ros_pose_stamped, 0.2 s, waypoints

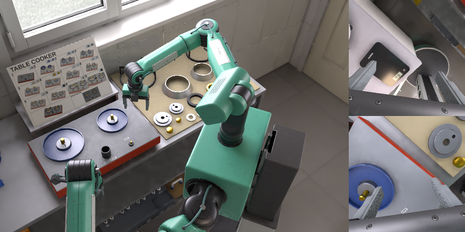R 533 -286 155, 1 0 -100, -96 -29 -1, 89. L 406 311 322, 0 0 -100, 0 -100 0, 110. Base. Camera -18 764 1428, 22 -63 -75, -93 -36 3
right_pose: {position: {x: 0.5328, y: -0.2864, z: 0.1555}, orientation: {x: -0.802, y: 0.597, z: -0.003, w: 0.004}}
right_gripper: {position: 0.0888}
left_pose: {position: {x: 0.4062, y: 0.3111, z: 0.3218}, orientation: {x: 1.000, y: 0.000, z: -0.001, w: 0.000}}
left_gripper: {position: 0.1100}
base: {forward: 0.0000, left: 0.0000, turn_left: 0.000}

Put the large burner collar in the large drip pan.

right_pose: {position: {x: 0.5004, y: -0.3296, z: 0.1467}, orientation: {x: -0.808, y: 0.590, z: 0.000, w: 0.000}}
right_gripper: {position: 0.1098}
left_pose: {position: {x: 0.4060, y: 0.3107, z: 0.3220}, orientation: {x: 1.000, y: 0.000, z: -0.001, w: 0.000}}
